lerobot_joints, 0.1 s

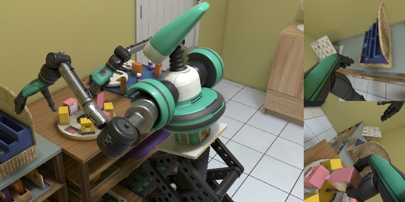R joints 112 25 -87 115 77 -49 -1, 436 133 961, 41 10 -91, -4 99 9, 38, tips 15 20 124, 23 73 125, 6 73 125, -10 42 56, -22 42 51. L joints 81 117 -35 121 91 -89 45, 360 490 1087, -1 0 -100, -81 -59 1, 96, tips 15 12 123, 21 -106 124, 4 -106 125, -13 -107 122, -28 -104 102. Torso joints 164. Base. Camera -585 1079 1753, 51 -69 -52, -80 -60 2
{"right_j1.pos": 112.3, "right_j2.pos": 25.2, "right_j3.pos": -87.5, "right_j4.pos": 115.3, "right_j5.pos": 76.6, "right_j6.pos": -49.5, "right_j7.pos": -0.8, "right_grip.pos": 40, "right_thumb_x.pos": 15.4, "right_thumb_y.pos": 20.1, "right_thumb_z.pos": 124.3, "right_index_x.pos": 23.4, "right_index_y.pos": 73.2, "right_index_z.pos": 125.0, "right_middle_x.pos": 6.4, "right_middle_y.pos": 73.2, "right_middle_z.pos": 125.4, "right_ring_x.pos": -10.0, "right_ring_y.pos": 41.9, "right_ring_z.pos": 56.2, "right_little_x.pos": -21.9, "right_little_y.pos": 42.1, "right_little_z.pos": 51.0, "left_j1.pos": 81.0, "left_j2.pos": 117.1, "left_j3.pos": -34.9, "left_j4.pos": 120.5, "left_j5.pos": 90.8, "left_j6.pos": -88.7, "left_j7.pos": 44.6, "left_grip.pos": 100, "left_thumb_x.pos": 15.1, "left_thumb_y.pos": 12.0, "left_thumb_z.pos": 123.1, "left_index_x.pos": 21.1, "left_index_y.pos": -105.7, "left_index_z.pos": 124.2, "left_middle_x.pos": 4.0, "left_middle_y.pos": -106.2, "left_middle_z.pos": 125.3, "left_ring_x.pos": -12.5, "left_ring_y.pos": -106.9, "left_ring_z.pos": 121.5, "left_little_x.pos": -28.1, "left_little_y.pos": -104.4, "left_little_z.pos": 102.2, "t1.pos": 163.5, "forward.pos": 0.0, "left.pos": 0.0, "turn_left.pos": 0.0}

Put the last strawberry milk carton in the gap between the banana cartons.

{"right_j1.pos": 111.8, "right_j2.pos": 15.7, "right_j3.pos": -88.4, "right_j4.pos": 104.0, "right_j5.pos": 76.3, "right_j6.pos": -46.5, "right_j7.pos": -3.5, "right_grip.pos": 24, "right_thumb_x.pos": 16.2, "right_thumb_y.pos": 36.8, "right_thumb_z.pos": 120.6, "right_index_x.pos": 22.5, "right_index_y.pos": 64.4, "right_index_z.pos": 123.3, "right_middle_x.pos": 6.1, "right_middle_y.pos": 65.0, "right_middle_z.pos": 123.2, "right_ring_x.pos": -10.1, "right_ring_y.pos": 42.1, "right_ring_z.pos": 56.1, "right_little_x.pos": -21.6, "right_little_y.pos": 42.1, "right_little_z.pos": 50.9, "left_j1.pos": 81.1, "left_j2.pos": 117.2, "left_j3.pos": -35.2, "left_j4.pos": 120.7, "left_j5.pos": 90.9, "left_j6.pos": -88.5, "left_j7.pos": 44.6, "left_grip.pos": 100, "left_thumb_x.pos": 15.1, "left_thumb_y.pos": 12.0, "left_thumb_z.pos": 123.1, "left_index_x.pos": 21.1, "left_index_y.pos": -105.7, "left_index_z.pos": 124.2, "left_middle_x.pos": 4.0, "left_middle_y.pos": -106.2, "left_middle_z.pos": 125.3, "left_ring_x.pos": -12.5, "left_ring_y.pos": -106.9, "left_ring_z.pos": 121.5, "left_little_x.pos": -28.1, "left_little_y.pos": -104.4, "left_little_z.pos": 102.2, "t1.pos": 164.5, "forward.pos": 0.2, "left.pos": 0.0, "turn_left.pos": 0.0}
